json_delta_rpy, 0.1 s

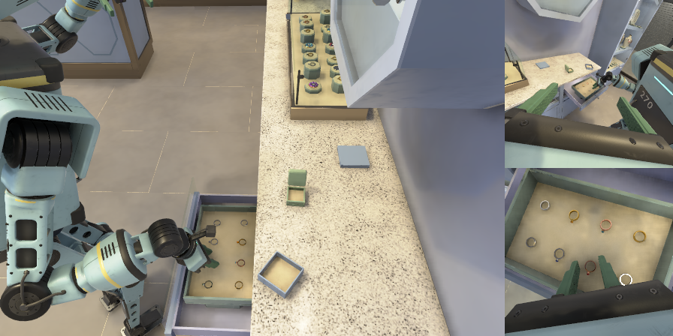R 243 -453 790, 46 -10 -89, -21 -98 0, 36. L 448 110 1278, -13 -93 -33, -99 12 4, 110. Camera 11 -922 1688, 45 52 -72, 74 -67 -3

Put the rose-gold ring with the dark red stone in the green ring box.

{"right": {"position": {"x": 0.0, "y": -0.1, "z": -2.5}}}
